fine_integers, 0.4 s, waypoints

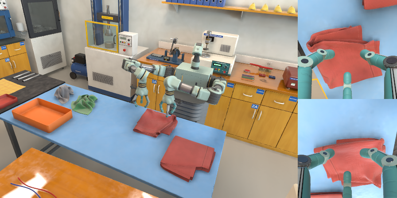R 462 -256 149, 1 0 -100, -81 58 -1, 59, tips 0 -38 147, 32 18 147, -32 19 147. L 460 -47 147, 0 0 -100, 93 36 1, 59, tips 0 38 147, 32 -19 147, -32 -19 147. Base. Camera 1620 341 940, -79 -37 -50, -45 89 5
46191,-25577,14878,-14288,27871,-138,5892,0,-3766,14656,3244,1848,14694,-3238,1870,14683,46034,-4717,14707,17708,25922,77,5874,0,3764,14684,3214,-1872,14660,-3234,-1856,14688,0,0,0

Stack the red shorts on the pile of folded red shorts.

54916,-24988,13091,-12988,28597,-97,5944,0,-3790,14655,3243,1863,14692,-3197,1901,14681,54792,-6619,12841,20110,24142,71,5929,0,3788,14683,3208,-1860,14658,-3234,-1873,14687,11,4,3
